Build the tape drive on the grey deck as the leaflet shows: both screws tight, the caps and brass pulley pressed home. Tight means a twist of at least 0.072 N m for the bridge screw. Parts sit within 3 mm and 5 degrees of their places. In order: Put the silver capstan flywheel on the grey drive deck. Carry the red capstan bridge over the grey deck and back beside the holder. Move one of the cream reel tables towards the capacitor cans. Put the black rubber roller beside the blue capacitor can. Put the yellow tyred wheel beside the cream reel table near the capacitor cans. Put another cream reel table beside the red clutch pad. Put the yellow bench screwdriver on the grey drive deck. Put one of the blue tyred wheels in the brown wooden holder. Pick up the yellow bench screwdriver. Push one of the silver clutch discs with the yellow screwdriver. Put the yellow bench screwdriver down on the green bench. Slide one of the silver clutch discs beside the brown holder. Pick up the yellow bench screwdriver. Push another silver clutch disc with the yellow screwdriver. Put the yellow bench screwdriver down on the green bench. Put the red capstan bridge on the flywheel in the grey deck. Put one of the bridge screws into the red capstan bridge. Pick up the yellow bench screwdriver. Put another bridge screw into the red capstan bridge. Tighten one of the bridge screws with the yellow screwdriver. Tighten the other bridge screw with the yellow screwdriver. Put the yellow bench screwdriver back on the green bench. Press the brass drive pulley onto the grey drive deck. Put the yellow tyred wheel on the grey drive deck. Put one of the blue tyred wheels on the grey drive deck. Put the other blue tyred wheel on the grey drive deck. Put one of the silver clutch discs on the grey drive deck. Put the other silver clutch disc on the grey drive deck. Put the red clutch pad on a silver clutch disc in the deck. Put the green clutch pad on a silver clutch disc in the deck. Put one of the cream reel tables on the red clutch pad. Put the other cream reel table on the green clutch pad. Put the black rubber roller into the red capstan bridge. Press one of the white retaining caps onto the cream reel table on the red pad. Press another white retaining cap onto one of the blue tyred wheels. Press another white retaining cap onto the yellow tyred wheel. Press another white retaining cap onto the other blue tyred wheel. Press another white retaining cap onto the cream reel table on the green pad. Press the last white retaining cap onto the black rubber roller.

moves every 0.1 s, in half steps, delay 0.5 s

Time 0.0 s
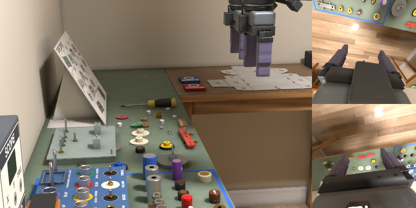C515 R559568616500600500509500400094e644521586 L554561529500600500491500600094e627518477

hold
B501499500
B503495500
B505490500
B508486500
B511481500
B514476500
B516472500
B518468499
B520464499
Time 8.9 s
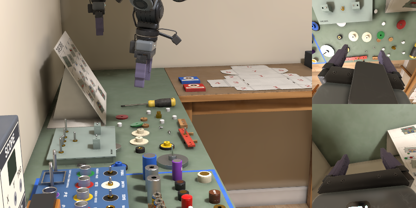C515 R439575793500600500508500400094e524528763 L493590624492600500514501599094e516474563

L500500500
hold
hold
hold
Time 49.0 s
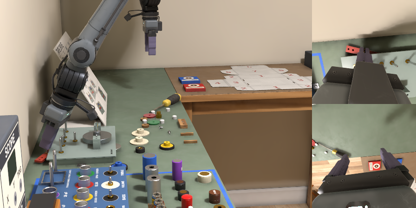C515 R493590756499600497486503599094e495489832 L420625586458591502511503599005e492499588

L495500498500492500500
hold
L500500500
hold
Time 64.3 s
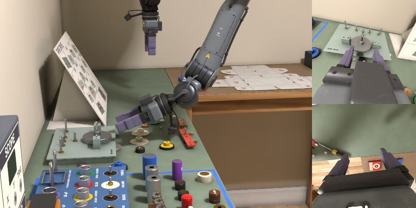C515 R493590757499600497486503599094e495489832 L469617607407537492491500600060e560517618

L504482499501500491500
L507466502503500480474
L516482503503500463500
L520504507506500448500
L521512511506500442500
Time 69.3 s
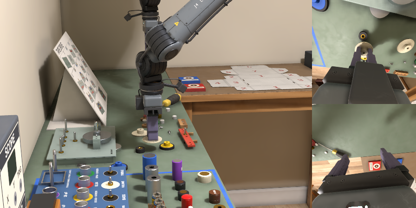C515 R493590756499600497486503599094e495489832 L497624593500600500491500600021e557505592

L517514472
L507516489
L502514499
L500510500
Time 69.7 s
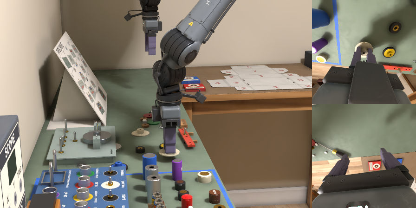C515 R493590756499600497486503599094e495489832 L509626575500600501491499600021e558500587

L500508500
hold
hold
L500500500
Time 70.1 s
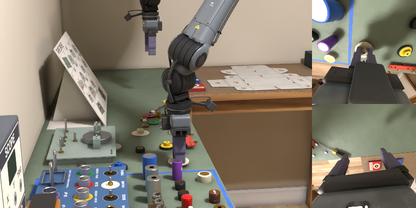C515 R493590756499600497486503599094e495489832 L513630567500600500491500600021e556501587

hold
hold
L500500500500500500510
L500500500500500500509
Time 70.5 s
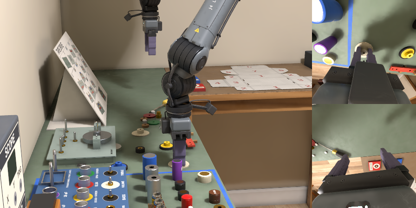C515 R493590756499600497486503599094e495489832 L513631567500600500491500600021e555502587

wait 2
L498498501
L494478507
L486460514500500500508
L467464532
L443478553
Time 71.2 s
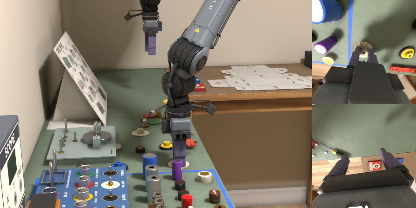C515 R493590756499600497486503599094e495489832 L513631567500600500491500600031e555502587

L433486566
L434486563
L438486557
L443488553
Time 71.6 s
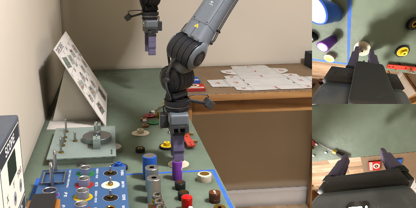C515 R493590756499600497486503599094e495489832 L511625569500600500491500600030e558499586

L455490545
L466496534
L479504519
L490508508
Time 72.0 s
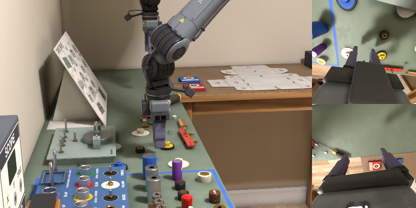C515 R493590756499600497486503599094e495489832 L497622583500600500491500600039e554503589

L499508503
hold
hold
hold
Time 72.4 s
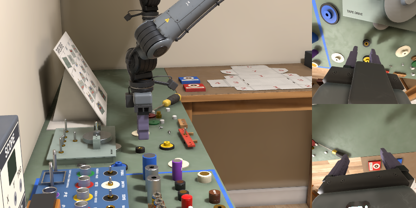C515 R493590756499600497486503599094e495489832 L487620592500600500491500600039e551507592

hold
L499522498
L499542498
L498542501
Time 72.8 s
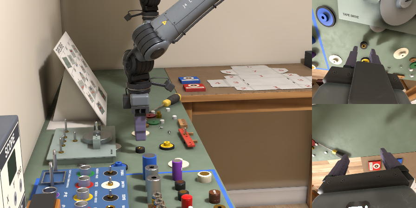C515 R493590756499600497486503599094e495489832 L487621593500600500491500600039e550508592

L499532498498500501500
L499522498
L500512500
L500506500
hold
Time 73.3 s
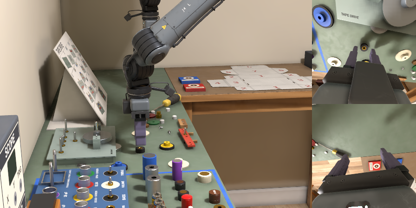C515 R493590756499600497486503599094e495489832 L487626592500600500491500600039e548510594

L500502500
L500500500500500500461
L500500500
hold
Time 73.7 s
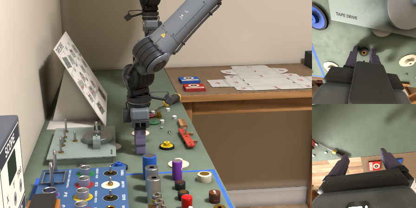C515 R493590756499600497486503599094e495489832 L487631592500600500491500600039e545512595

hold
hold
hold
hold
hold
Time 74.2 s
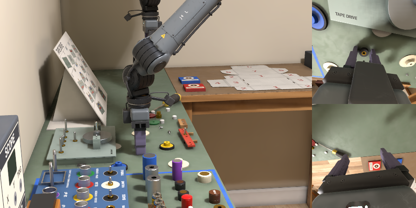C515 R493590756499600497486503599094e495489832 L487632592500600500491500600039e545512596

L508486482500494500500
L519474459500488500500
L531480429500480500500
L537494411500472500500
L541498403500470500500
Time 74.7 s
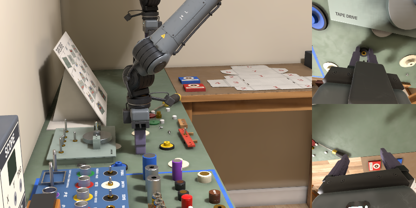C515 R493590756499600497486503599094e495489832 L487632592500600500491500600026e545512596

L538498409500472500500
L531500424500478500500
L523504442500484500500
L514510465500490500500
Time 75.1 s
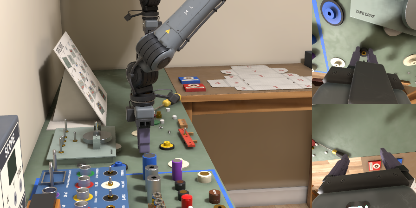C515 R493590756499600497486503599094e495489832 L490628583500600500482500598026e548509593

L505514485
L501516497
L500512500
L500506500500498500500
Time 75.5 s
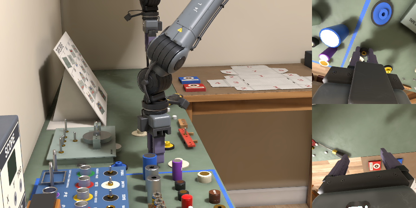C515 R493590756499600497486503599094e495489832 L499628562500600500461500592026e546506589

L500504500
hold
hold
hold
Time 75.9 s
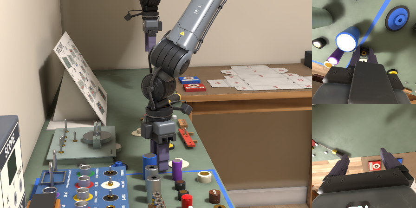C515 R493590756499600497486503599094e495489832 L500631559500600500458500591026e544507589

hold
hold
L501502502
hold
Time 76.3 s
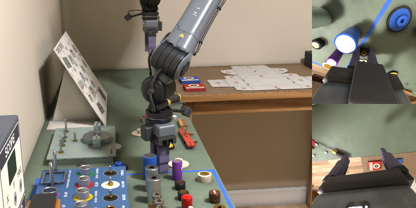C515 R493590756499600497486503599094e495489832 L500632559500600500457500590026e543508590

hold
L501502504500500500510
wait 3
L499500498
hold
L501484502
L501458508
L505450530500500500495
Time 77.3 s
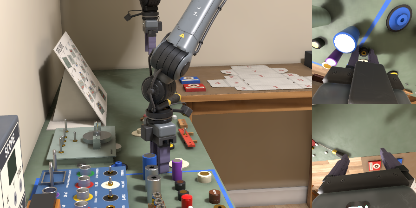C515 R493590756499600497486503599094e495489832 L501632559500600500457500590036e543508590

L509460565
L512474594
L513482602
L511486598
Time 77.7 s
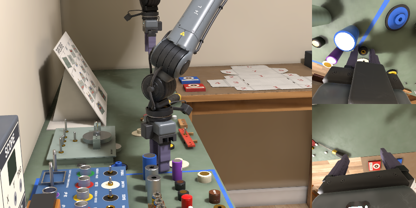C515 R493590756499600497486503599094e495489832 L501628560500600500457500590036e548506589

L512488594
L511490586e531496520
L509492569
L505496547
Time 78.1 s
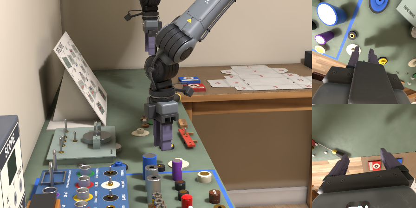C515 R493590756499600497486503599094e495489832 L503621575500600500457500590031e558503591

L503506525
L501510508
L501506502
hold
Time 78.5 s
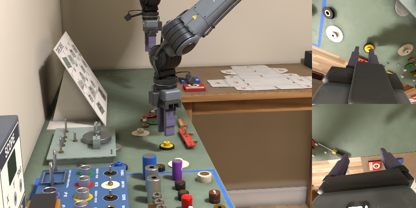C515 R493590756499600497486503599094e495489832 L506618596500600500457500590031e568502598

L500502500
hold
hold
hold
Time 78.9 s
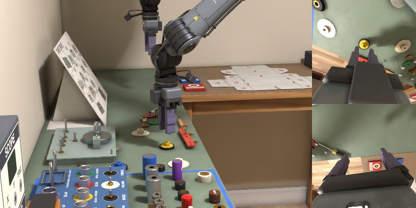C515 R493590756499600497486503599094e495489832 L506619600500600500457500590031e569503599

L500520500
L498542501
L498542501
L500532500
L501522497
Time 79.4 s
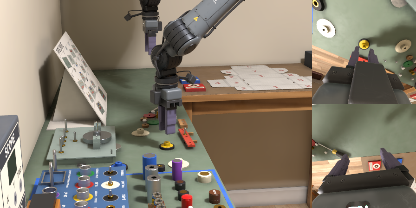C515 R493590756499600497486503599094e495489832 L506620600500600500457500590031e569503599

L500514500
L498506501
hold
hold
